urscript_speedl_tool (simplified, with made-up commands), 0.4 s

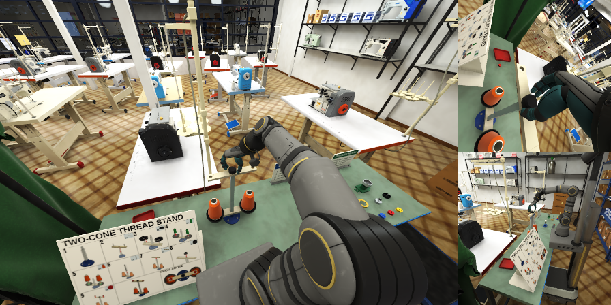R 11 417 400, 1 100 -2, -90 1 44, 36, tips 13 15 104, 18 64 105, 3 64 105. Base. Camera 775, 0 64 77, 100 0 0

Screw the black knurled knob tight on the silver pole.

speedl(in_tool([-0.001, 0.001, 0.003, 0.00, 0.00, -1.87]), a=5)
rq_move(141)
set_thumb([0.000, 0.000, 0.000])
set_index([0.000, 0.000, 0.000])
set_middle([0.000, 0.000, 0.000])
set_base([0.000, 0.000, 0.000])
